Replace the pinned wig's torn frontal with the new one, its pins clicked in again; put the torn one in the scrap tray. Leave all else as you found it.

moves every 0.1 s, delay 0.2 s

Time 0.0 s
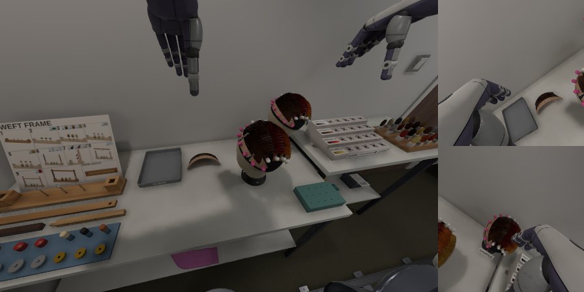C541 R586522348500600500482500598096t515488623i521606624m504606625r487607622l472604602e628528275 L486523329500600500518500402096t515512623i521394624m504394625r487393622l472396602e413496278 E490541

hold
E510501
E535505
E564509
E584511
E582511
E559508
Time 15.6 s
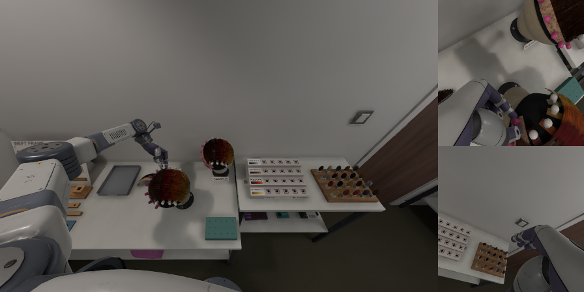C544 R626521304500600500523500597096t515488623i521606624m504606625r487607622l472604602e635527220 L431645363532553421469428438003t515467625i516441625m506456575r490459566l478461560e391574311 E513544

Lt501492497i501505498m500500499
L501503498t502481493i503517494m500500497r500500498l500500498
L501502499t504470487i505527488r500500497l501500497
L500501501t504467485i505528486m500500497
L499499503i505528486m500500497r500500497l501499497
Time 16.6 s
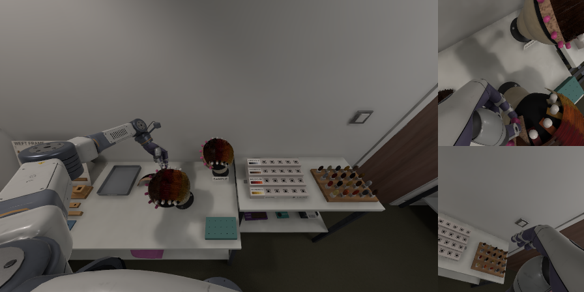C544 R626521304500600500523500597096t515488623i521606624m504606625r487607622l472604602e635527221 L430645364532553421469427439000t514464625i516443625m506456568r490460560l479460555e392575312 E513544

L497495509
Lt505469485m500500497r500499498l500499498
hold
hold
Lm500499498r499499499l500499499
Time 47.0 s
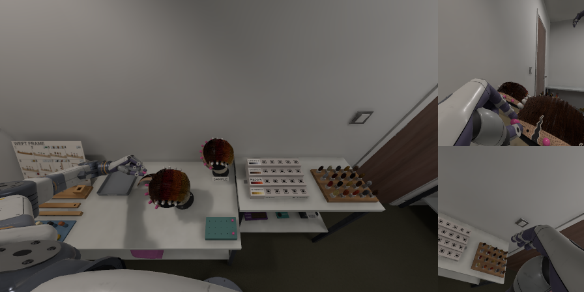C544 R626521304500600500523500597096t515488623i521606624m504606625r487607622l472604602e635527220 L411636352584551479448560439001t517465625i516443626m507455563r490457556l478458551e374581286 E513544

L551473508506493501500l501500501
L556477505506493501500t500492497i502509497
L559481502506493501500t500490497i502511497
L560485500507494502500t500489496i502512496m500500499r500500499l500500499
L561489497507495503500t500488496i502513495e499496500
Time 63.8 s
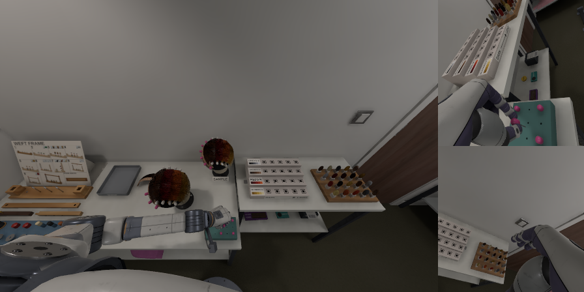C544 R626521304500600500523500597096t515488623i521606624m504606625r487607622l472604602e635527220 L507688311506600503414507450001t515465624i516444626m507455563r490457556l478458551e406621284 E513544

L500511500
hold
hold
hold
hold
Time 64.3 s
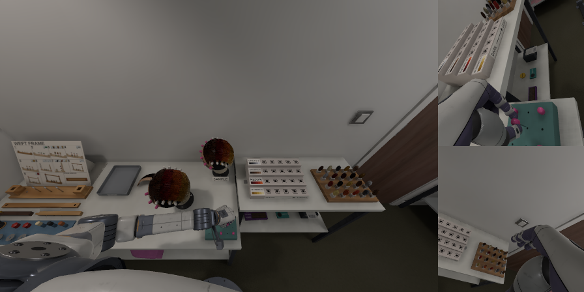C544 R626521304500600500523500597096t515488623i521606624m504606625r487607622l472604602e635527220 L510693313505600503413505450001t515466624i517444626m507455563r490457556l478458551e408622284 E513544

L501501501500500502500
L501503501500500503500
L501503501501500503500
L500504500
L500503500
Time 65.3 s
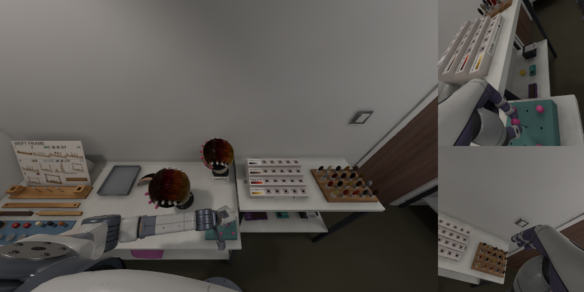C544 R626521304500600500523500597096t515488623i521606624m504606625r487607622l472604602e635527220 L510695313501600504413503450001t515466624i517444626m507455563r490457556l478458551e410623284 E513544

L500503500
L500504500
L500506500
L500506500
L500506500t502486496
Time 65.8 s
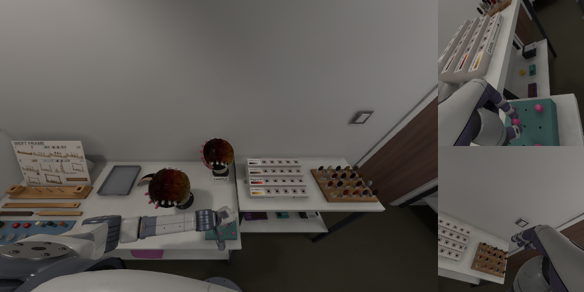C544 R626521304500600500523500597096t515488623i521606624m504606625r487607622l472604602e635527220 L510697313501600504413503450001t515466624i517444626m507455563r490457556l478458551e411624284 E513544

L500505500
L500505500
L500506500
L500506500t503490497i501510496
L500505500t502493499i500507498m500500501
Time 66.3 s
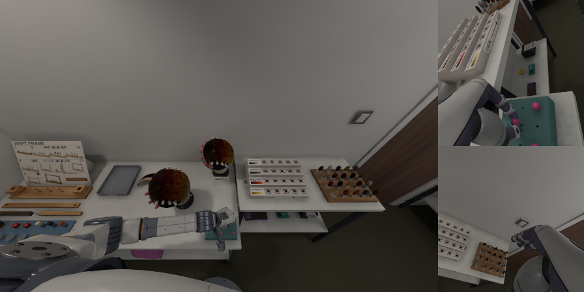C544 R626521304500600500523500597096t515488623i521606624m504606625r487607622l472604602e635527220 L510700313501600504413503450001t515466625i517444626m507455563r490457556l478458551e412624283 E513544

L500503500t502493498m500500502r500501501l501501501
Lt501493498m500501502r500501502
Lm500501502l501501502
hold
Lt500492498i501508497
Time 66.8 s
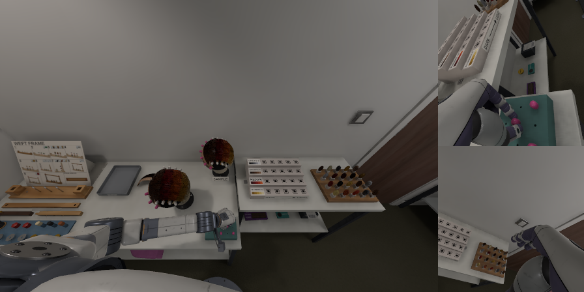C544 R626521304500600500523500597096t515488623i521606624m504606625r487607622l472604602e635527220 L510701313501600504413503450002t517466625i516444626m507456565r490458558l478459553e412625283 E513544

Lt500496499i501504499
Lt501500500i500499500m500500499l500500499
Lt500502500i500498500
Lt500504500i499496500
Lt499508499i499490499m500500502r500501502l500500502
Lt499506499i499492499r500502503l500500502
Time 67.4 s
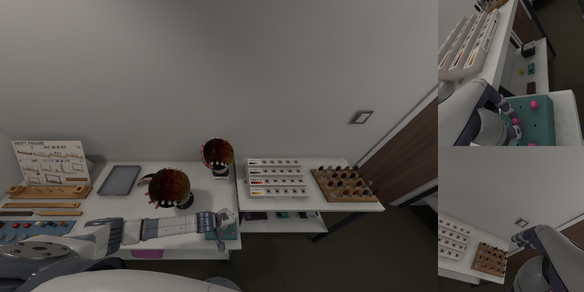C544 R626521304500600500523500597096t515488623i521606624m504606625r487607622l472604602e635527220 L510701313501600504413503450004t517468625i516442626m507456565r490458558l478459552e412625283 E513544

Lt499502500m500501507r500502504l501501505
Lt499499500i500499500r500502503
Lm499499504r500501503l500500503
Li500501500m499500502l500500502
L500498500m500500502r500500502
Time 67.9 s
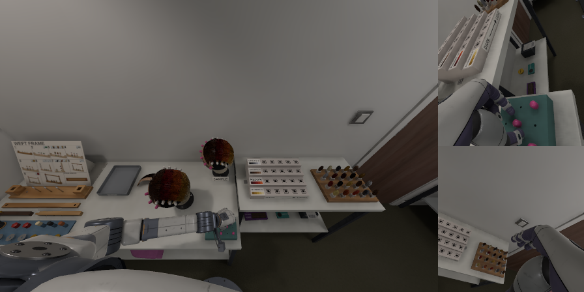C544 R626521304500600500523500597096t515488623i521606624m504606625r487607622l472604602e635527220 L510701313501600504413503450013t515473624i515433625m507457571r490460563l479460557e412625283 E513544

L500495500m500500502l501501502e498497505
L499488500r500499502l500501501
L498479499500500499500l500501501
L491472493502500496500m500500501
L478470486504500492500
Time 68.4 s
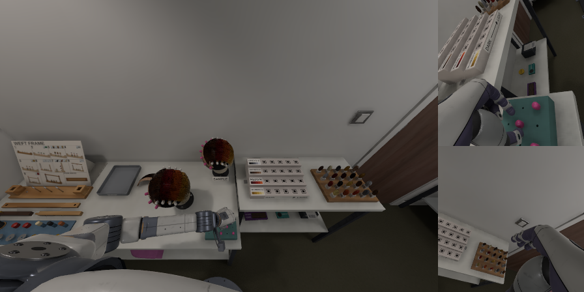C544 R626521304500600500523500597096t515488623i521606624m504606625r487607622l472604602e635527220 L509697313502600504413503450012t515472624i515434625m506457574r490460566l478461560e410623284 E513544

L464470480507500489500
L454471478508500487500
L449474478508501486500
L446476480508500486500
L448479483508500487500
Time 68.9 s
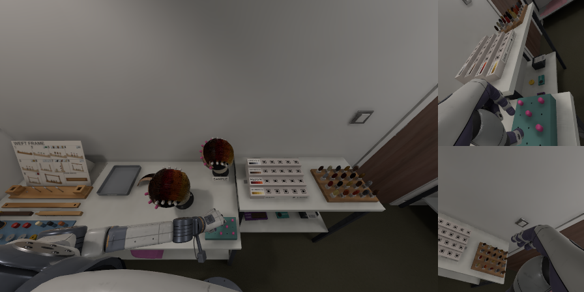C544 R626521304500600500523500597096t515488623i521606624m504606625r487607622l472604602e635527220 L494682305519597514416523451012t515472624i515434625m506457574r490460566l478461560e388613269 E513544

L452482486507500488500
L456484489507501489500
L455484492507501489500
L451484493507500489500e500483431
L447483495507500488500e506485436
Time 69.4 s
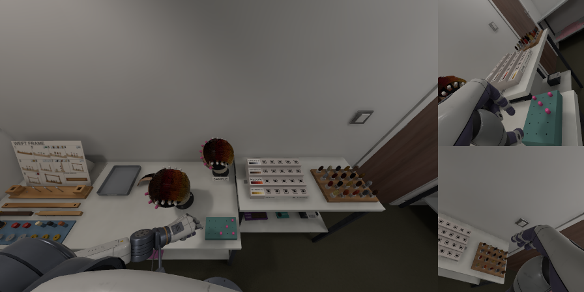C544 R626521304500600500523500597096t515488623i521606624m504606625r487607622l472604602e635527220 L472672299539589525423546456012t515472624i515434625m506457574r490460566l478461560e374600240 E513544

L443482497508500487500e508487446
L441481502509500486500
L440480506510500485500
L441480511510500484500
L443481515509500484500
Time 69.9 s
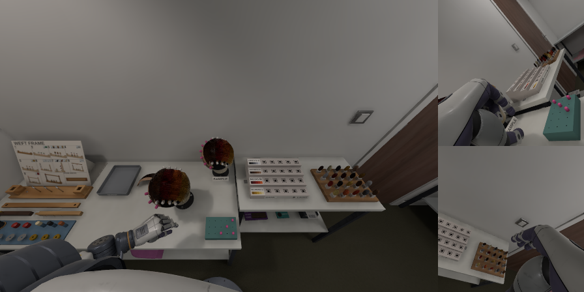C544 R626521304500600500523500597096t515488623i521606624m504606625r487607622l472604602e635527220 L446662300557574535435567464012t515472624i515434625m506457574r490460566l478461560e376594218 E513544

L445480520509499484500
L448481524509499484500
L452482530510500483500
L457483534510500484500
L467487536509500485500
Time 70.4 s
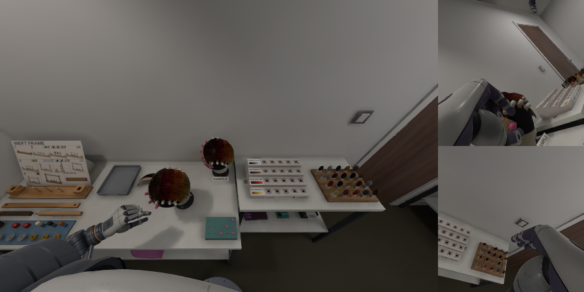C544 R626521304500600500523500597096t515488623i521606624m504606625r487607622l472604602e635527220 L421652310574550545456586476012t515472624i515434625m506457574r490460566l478461560e377599223 E513544

L480492535508500486500
L494497531507500489500
L508502525504500493500
L515506517
L515506511
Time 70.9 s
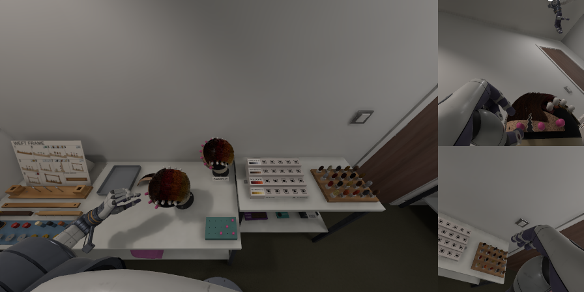C544 R626521304500600500523500597096t515488623i521606624m504606625r487607622l472604602e635527220 L414647325582528549474596488012t515472624i515434625m506457574r490460566l478461560e382610239 E513544

L510504506
L504502503
hold
L500501500
hold
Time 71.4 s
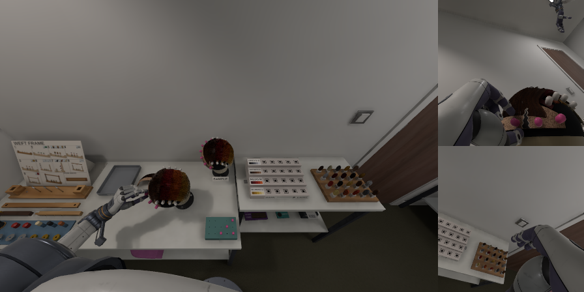C544 R626521304500600500523500597096t515488623i521606624m504606625r487607622l472604602e635527220 L418649329582528550475596487012t515472624i515434625m506457574r490460566l478461560e384613242 E513544

hold
hold
L500500499500499500500t500495500i500505500
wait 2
Lt500496500i501506500
Lt500496500i501505500
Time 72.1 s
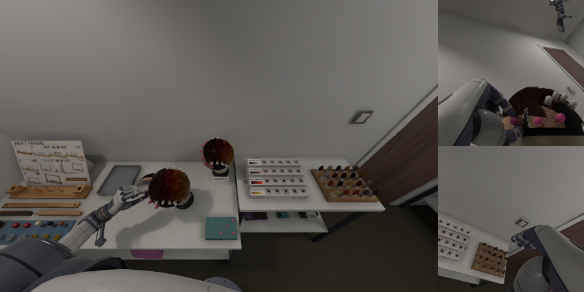C544 R626521304500600500523500597096t515488623i521606624m504606625r487607622l472604602e635527220 L418649328582528550475596487006t515468624i515438626m506457574r490460566l478461560e384613241 E513544

Lt500496500i501506500
L501500500t500501500i501507500
Li501508499
Lt500493498i501509497
Lt502480493i503518492m500500497r500500497l501499498
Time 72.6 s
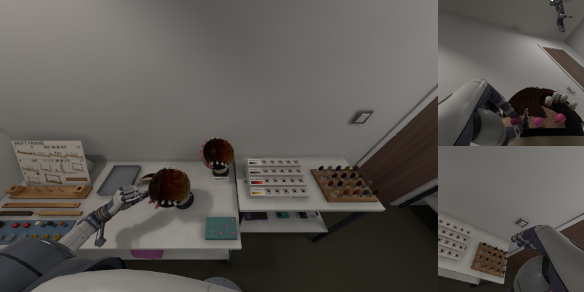C544 R626521304500600500523500597096t515488623i521606624m504606625r487607622l472604602e635527220 L418649328582528550475596487002t515466625i516442627m506457574r490460566l478461560e384613241 E513544

L500501500t503470487i505527486
L499500500t504468486i506530484m500500497r500500497l501499497
L497499499t503473488i505527486m500500497r500500497l501500497
L496499498t502481493i503519492m500500497r500500497
L494498496t502485495i502516494m500500497r500500497l500500498
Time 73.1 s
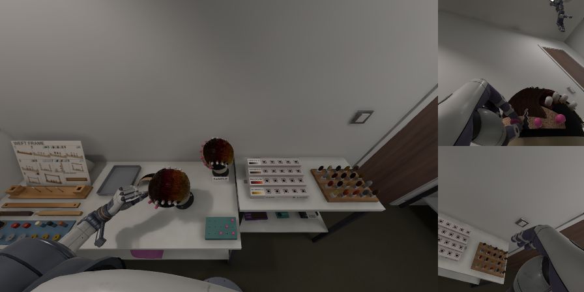C544 R626521304500600500523500597096t515488623i521606624m504606625r487607622l472604602e635527220 L418649328582528550475596487000t515464624i516444626m506456571r490460563l479460557e383612241 E513544

L492497495t503481493i503519492m500500497r500500497l500500498
L491496495501500500500t503478491i504522490m500500497l500500498
L491496495t504475489i505525488m500500497r500499497l500499498
L492497496t504472488i506527486m500500497l500499498
L493497496t504470486i505530484
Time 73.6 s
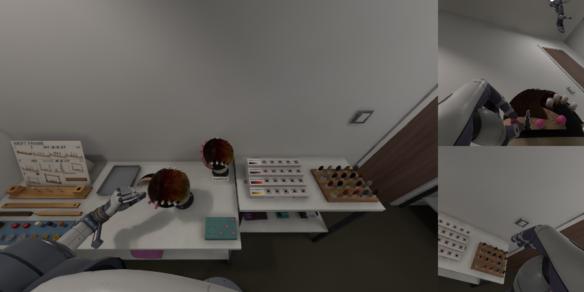C544 R626521304500600500523500597096t515488623i521606624m504606625r487607622l472604602e635527220 L416648327582528550475596488000t515464624i517444626m506456566r490460558l479460553e382611240 E513544

Lt504473488i505527487m500499498r500499499l500499498
L498499499t503481492i504518492m500499498r500499499
Lt502486495i502513495
Li499514494r499499499
Lt506488496i497515494
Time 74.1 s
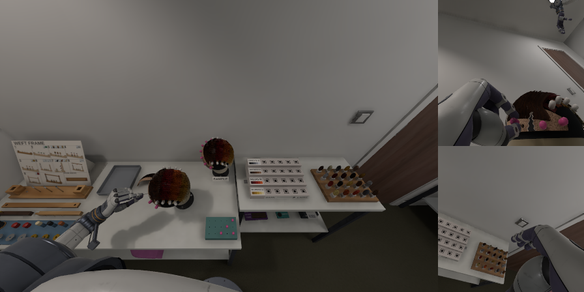C544 R626521304500600500523500597096t515488623i521606624m504606625r487607622l472604602e635527220 L414647326582528550475596488000t513462623i522444626m507455563r490458556l478459551e382610239 E513544

L499500499t507490497i500513495r499499499
L497499498t505490497i501510496r500499500
L495498497t503491498i501509497
L493496496t500492498
L490496491499500501500i501508498m500500501l500500501
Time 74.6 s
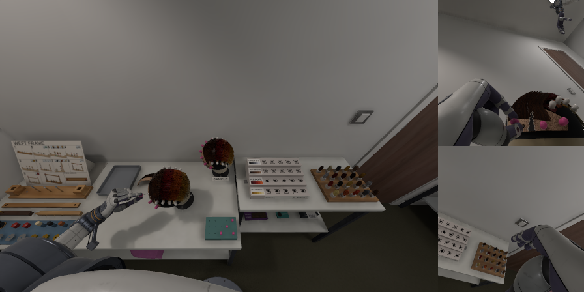C544 R626521304500600500523500597096t515488623i521606624m504606625r487607622l472604602e635527220 L413647325582528550475596488000t517464624i516443626m507455562r490457556l478458551e382610239 E513544

L487497485498500503500t500493498r500500501
L490502476496500506500t500493498i501508498m500500502
L498508469494500510500l501500501
L511516464492500513500t500494498r500501501
L523522463491500515500i501507497m500500501e497479466
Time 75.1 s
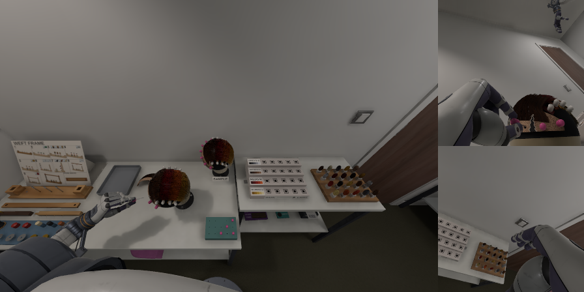C544 R626521304500600500523500597096t515488623i521606624m504606625r487607622l472604602e635527220 L409648316579537549468593483001t517464624i516442626m507455564r490457557l478458552e378603232 E513544

L533526465490500516500t499494498l500501501e500481467
L541527470489500517500e500483472
L546526477489500517500t499492498i501508498
L548524483490500517500t500490497i501509497m500500499l501500500
L550522488490500516500t501489497i502511497r500499499l501499499
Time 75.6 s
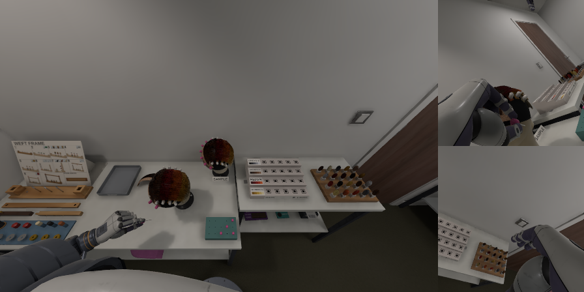C544 R626521304500600500523500597096t515488623i521606624m504606625r487607622l472604602e635527220 L424661301565564540444577469001t516465624i516443626m507455565r490458558l478459553e376595218 E513544

L553521493490500516500t501489496i502512496m500500498r500499498
L556520498490500516500t501487496i502513496l500499499
L556518503490500515500i502514495
L553516507491500514500
L547513509492500512500
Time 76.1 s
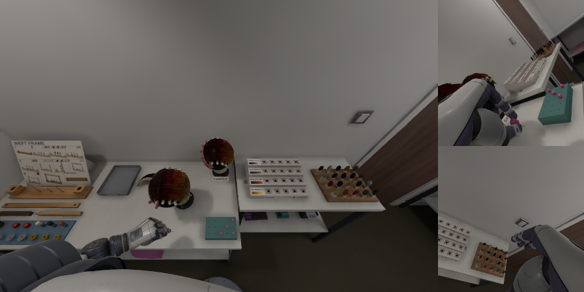C544 R626521304500600500523500597096t515488623i521606624m504606625r487607622l472604602e635527220 L450672297546584528427554458000t516464624i516443626m507455563r490457556l478458551e374594223 E513544

L542511510493500511500
L538509511494500510500
L534509512495500509500
L532509512495500509500e511510559
L535510513494500509500e519516552
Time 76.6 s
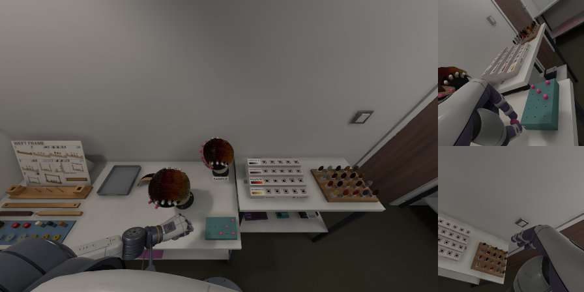C544 R626521304500600500523500597096t515488623i521606624m504606625r487607622l472604602e635527220 L470678302529594518419535453000t516464624i516443626m507455563r490457556l478458551e372598253 E513544

L541511516493500511500e529523551
L544513519493501512500e536526551
L541514520493501511500
L534516518493501509500
L524518514495500507500
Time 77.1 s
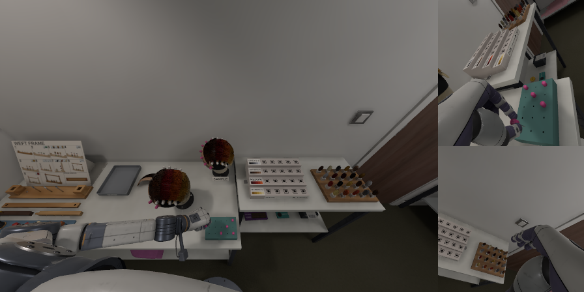C544 R626521304500600500523500597096t515488623i521606624m504606625r487607622l472604602e635527220 L488684309512599508414515450000t516464624i516443626m507455563r490457556l478458551e386608277 E513544

L515519509497500505500t501489496i502511496
L506517504t501490497i502510497
L502513501t500494498i501506498
L500507500500500500500m500500501r500500501
L500503500m500500502l500501501
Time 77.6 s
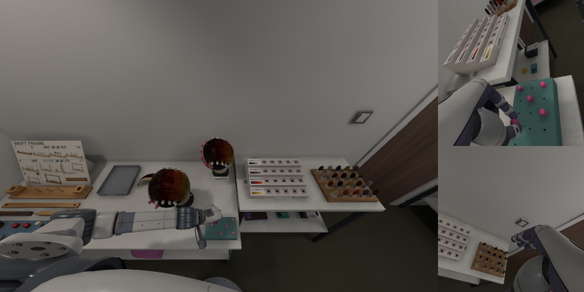C544 R626521304500600500523500597096t515488623i521606624m504606625r487607622l472604602e635527220 L494692313505600503413506450000t516464624i516443626m507455563r490457556l478458551e396614284 E513544

Lr500501502
hold
hold
L500501499
L500502499499500500500
L500503499
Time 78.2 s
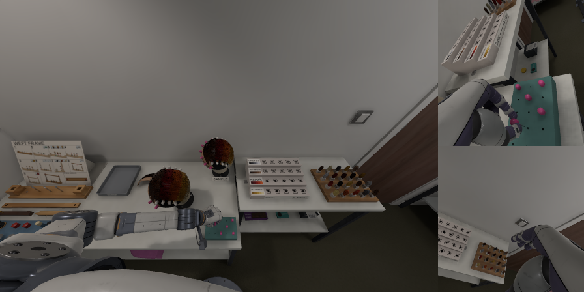C544 R626521304500600500523500597096t515488623i521606624m504606625r487607622l472604602e635527220 L495693313505600503413505450001t516465624i516443626m507455565r490458558l478459552e396614284 E513544

L500503500
L500503500
L500503500
hold
L500502500
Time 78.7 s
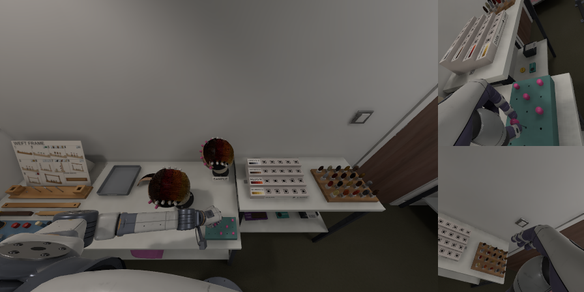C544 R626521304500600500523500597096t515488623i521606624m504606625r487607622l472604602e635527220 L494694313505600502413505450001t516465624i516443626m507455565r490458558l478459552e397614284 E513544

L500502500
L500502500
L500503500
L500504500
L500506500
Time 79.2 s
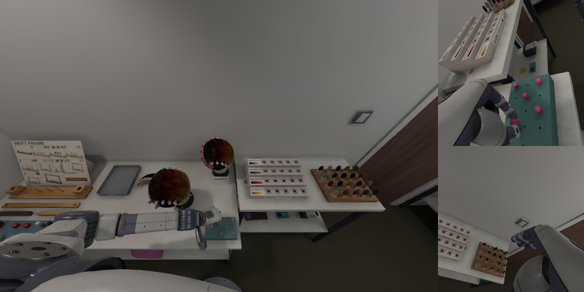C544 R626521304500600500523500597096t515488623i521606624m504606625r487607622l472604602e635527220 L494695313505600502413505450001t516465624i516443626m507455565r490458558l478459552e397615284 E513544

L500506500
L500506500
L500505500
L500505500
L500506500
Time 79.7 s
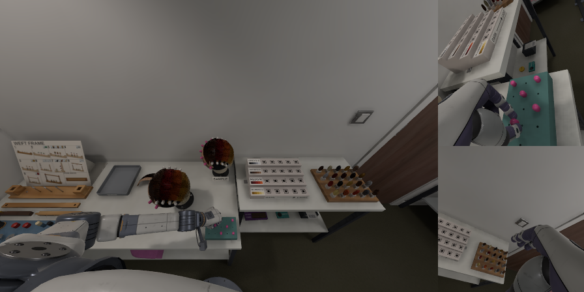C544 R626521304500600500523500597096t515488623i521606624m504606625r487607622l472604602e635527220 L494698313505600502413505450001t516465624i516443626m507455565r490458558l478459552e398616283 E513544

L500506501
L500505501
L500503500
hold
hold
